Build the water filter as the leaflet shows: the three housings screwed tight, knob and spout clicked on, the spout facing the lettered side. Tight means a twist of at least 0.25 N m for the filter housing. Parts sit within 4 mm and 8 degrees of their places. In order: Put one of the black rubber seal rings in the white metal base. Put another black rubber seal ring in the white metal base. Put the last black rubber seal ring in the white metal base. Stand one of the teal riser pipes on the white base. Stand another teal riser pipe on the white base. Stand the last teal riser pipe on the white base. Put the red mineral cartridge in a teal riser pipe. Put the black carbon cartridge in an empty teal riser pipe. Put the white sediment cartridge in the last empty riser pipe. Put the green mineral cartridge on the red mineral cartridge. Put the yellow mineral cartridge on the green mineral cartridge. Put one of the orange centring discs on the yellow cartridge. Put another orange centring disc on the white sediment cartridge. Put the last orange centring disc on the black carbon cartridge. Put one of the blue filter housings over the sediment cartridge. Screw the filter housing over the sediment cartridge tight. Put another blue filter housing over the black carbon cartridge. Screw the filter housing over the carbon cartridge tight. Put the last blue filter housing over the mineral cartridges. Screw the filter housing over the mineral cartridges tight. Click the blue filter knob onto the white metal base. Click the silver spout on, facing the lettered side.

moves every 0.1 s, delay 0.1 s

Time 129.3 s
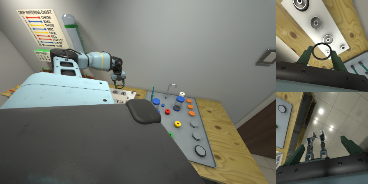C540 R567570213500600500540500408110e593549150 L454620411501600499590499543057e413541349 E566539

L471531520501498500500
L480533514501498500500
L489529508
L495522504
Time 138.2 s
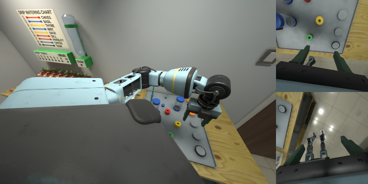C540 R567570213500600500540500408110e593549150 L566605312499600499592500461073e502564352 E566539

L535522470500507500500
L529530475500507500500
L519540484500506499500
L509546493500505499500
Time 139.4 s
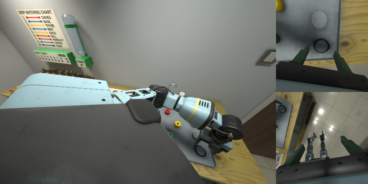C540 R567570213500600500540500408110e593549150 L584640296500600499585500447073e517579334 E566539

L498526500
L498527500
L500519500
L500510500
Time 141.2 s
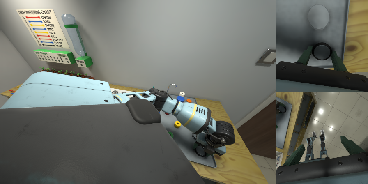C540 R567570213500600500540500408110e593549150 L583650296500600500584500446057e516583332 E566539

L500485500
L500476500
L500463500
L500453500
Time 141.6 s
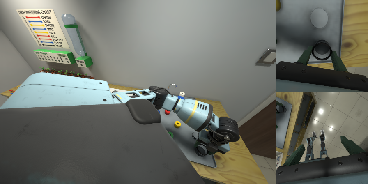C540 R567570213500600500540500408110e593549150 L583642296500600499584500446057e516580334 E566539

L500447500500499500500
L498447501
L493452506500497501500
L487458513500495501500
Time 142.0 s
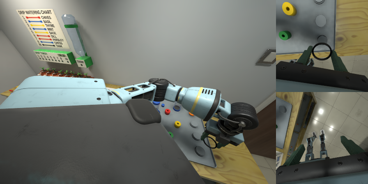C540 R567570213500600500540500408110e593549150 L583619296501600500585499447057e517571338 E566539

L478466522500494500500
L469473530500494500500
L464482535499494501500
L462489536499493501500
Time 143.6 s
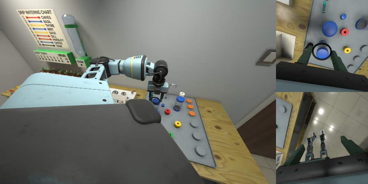C540 R567570213500600500540500408110e593549150 L520607357500600499599500484057e446554363 E566539

L461505537500493500500
L461505537500493500500
L461504538501494500500
L461505538501494500500
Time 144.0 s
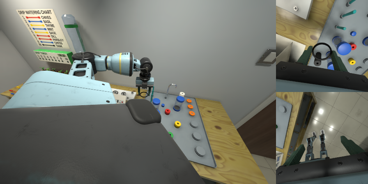C540 R567570213500600500540500408110e593549150 L503609374501600500600499494057e429547358 E566539

L462506537500493500500e480492490
L462507537500493500500e483497491
L462509537500494500500e488495493
L461512536500494500500e492495495
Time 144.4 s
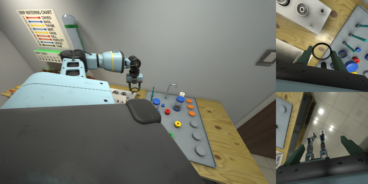C540 R567570213500600500540500408110e593549150 L487612390501600500600499503057e420543354 E566539

L462514536500494500500
L464518535501494500500
L466524533501493501500
L469530530500493501500
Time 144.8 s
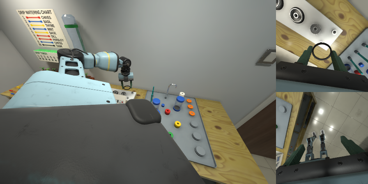C540 R567570213500600500540500408110e593549150 L470619406501600500599499513057e418542353 E566539

L477534523500494500500
L485536515501495500500
L493531507
L498523502501499500500
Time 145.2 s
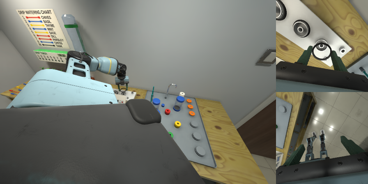C540 R567570213500600500540500408110e593549150 L461634415501600500598500521057e423546355 E566539

L499512500500499500500
hold
L500500500
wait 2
L500503499
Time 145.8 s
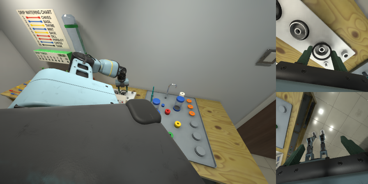C540 R567570213500600500540500408110e593549150 L461639415501600500598499522057e425548357 E566539

L500505499
L501506499
L500506499
L500506500
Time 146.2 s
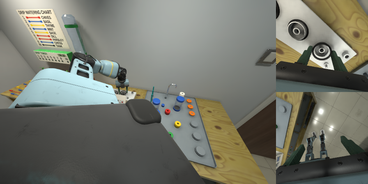C540 R567570213500600500540500408110e593549150 L461641415501600500598499522057e426548357 E566539

L500506500
L501507500
L500507500
L500505500
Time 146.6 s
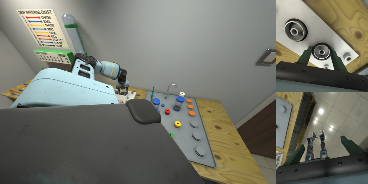C540 R567570213500600500540500408110e593549150 L461644415501600500598499522057e427549357 E566539

L500503500
L500502500
hold
hold
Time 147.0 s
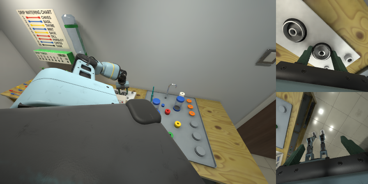C540 R567570213500600500540500408110e593549150 L461645415501600500598499522057e427550358 E566539

hold
L500500500500500500511
hold
hold
hold
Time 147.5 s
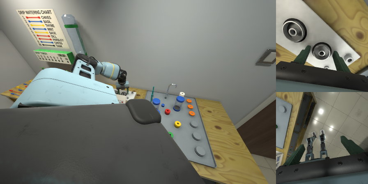C540 R567570213500600500540500408110e593549150 L461645415501600500598499522068e427550358 E566539

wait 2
L500488500
L501475500501501500500
L509469501502505501500
L520471501504509501460
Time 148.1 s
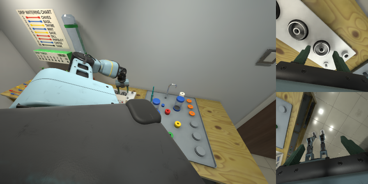C540 R567570213500600500540500408110e593549150 L461638415500600501598499521068e425548357 E566539

L532475502505513501500
L542479502506515500500
L548483502507515500500
L550486502507515500500
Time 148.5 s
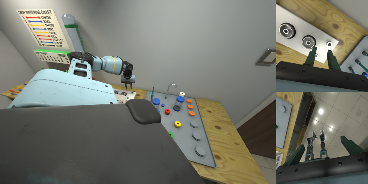C540 R567570213500600500540500408110e593549150 L477627415501600509600499501028e426547357 E566539

L551487502506515500500
L550487502507515499500
L550487502507515498500
L550487501506515498500
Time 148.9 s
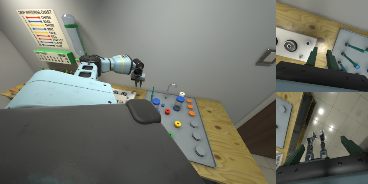C540 R567570213500600500540500408110e593549150 L499621416505598519597500478028e434551360 E566539

L551488501506515498500e526506506
L550490502506515497500
L546493502506513497500
L539499501505511498500
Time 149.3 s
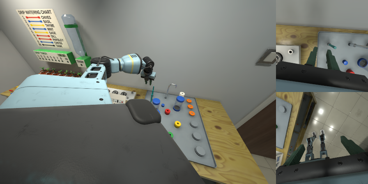C540 R567570213500600500540500408110e593549150 L521616417514596526590499456028e446554363 E566539

L527506501504508498500
L516511500502506498500
L507509500501503499500
hold
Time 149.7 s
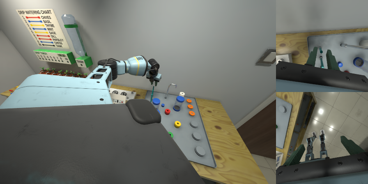C540 R567570213500600500540500408110e593549150 L531619417519594528584499446028e454557364 E566539

hold
hold
L499510500
L500521500
L500526501
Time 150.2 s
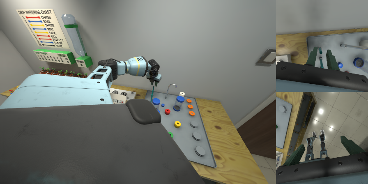C540 R567570213500600500540500408110e593549150 L531621417519594529584499447028e454558364 E566539

L500524501
L500519501
L500513500
L500506500
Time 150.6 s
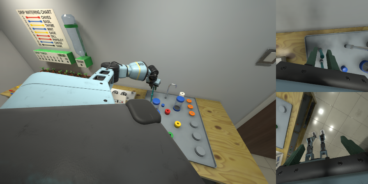C540 R567570213500600500540500408110e593549150 L531631417519594528585499447028e456561363 E566539

L500502500
hold
L500500500500500500478
hold
hold
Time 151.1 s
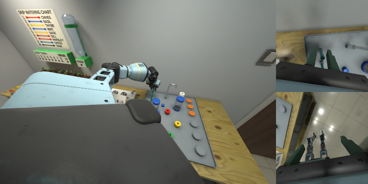C540 R567570213500600500540500408110e593549150 L531633417519594529585499447028e457562363 E566539

hold
hold
hold
hold
L500500500500500500504
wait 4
L500497500
L500493500
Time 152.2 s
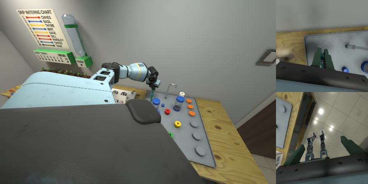C540 R567570213500600500540500408110e593549150 L531633417519594529585499447009e457562363 E566539

L500485500
L499477500500499500500
L494471500500496500500
L486470501500493500500
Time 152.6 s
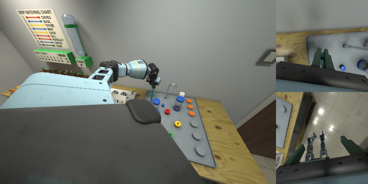C540 R567570213500600500540500408110e593549150 L531625417519594529585499448009e455560363 E566539

L470475503500488500500
L454483505500484500500
L445491506500483500500
L443496506499482500500
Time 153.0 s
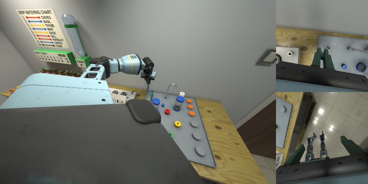C540 R567570213500600500540500408110e593549150 L516615419513594532594499465009e444555363 E566539

L443497505499482500500
L444497505500482501500
L443497505500482501500
L443498505500483500500
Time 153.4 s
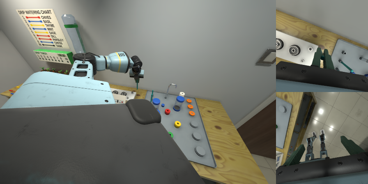C540 R567570213500600500540500408110e593549150 L491614421503594534600499492009e429548358 E566539

L443497505500482500500e475488487
L444497504499482500500e476491486
L444497505500482500500
L443498505500482500500
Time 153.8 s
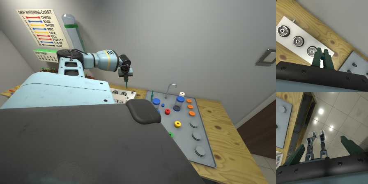C540 R567570213500600500540500408110e593550150 L466613424494594534598499519009e418543352 E566539

L443498504500482500500
L443497504500482500500
L444498504500483501500e487496489
L445499504500483500500e489499491
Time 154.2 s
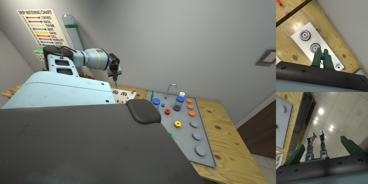C540 R567570213500600500540500408110e593550150 L440612426485594531589499545009e410538347 E566539

L449502504500484500500e492499493
L456506503500485500500
L470512503500489500500
L483515502500493501500
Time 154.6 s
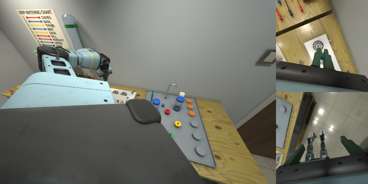C540 R567570213500600500540500408110e593549150 L420614428479594526576499565009e407537344 E566539

L493510501
hold
hold
hold
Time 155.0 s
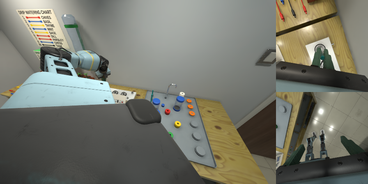C540 R567570213500600500540500408110e593549150 L417617428477594526573499568009e407538345 E566539

hold
L500502500
L500505500500500499500
L501506500
L501506500
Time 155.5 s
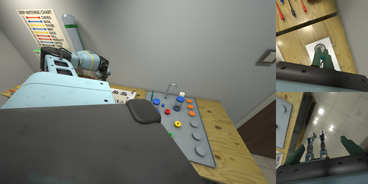C540 R567570213500600500540500408110e593549150 L417618428478594526573499568009e408539345 E566539

L500506499
L500505499
L501505500
L501505500
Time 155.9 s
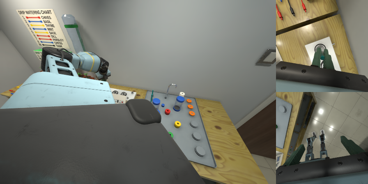C540 R567570213500600500540500408110e593549150 L417620428478594526574499568009e408539345 E566539

L500505500
L500505500
L500505500
L500505500
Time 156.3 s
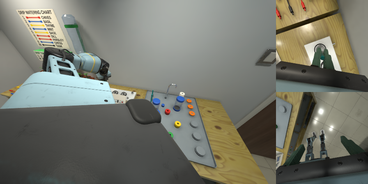C540 R567570213500600500540500408110e593549150 L417623428478594526574499568009e409540346 E566539

L500506500
L500505500
L500504500
L500503500
